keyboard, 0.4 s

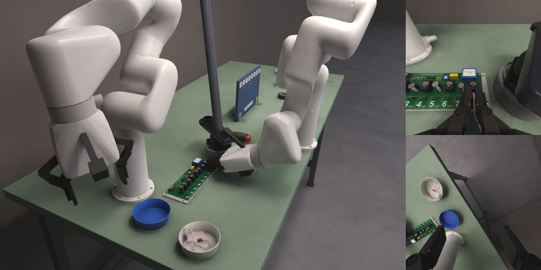R -202 367 486, 13 99 -3, -85 9 -52, 89. L 39 559 869, -80 42 43, 48 0 88, 8. Camera 594, 0 47 89, 100 0 0

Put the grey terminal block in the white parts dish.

L> a1 r6 w1 x8
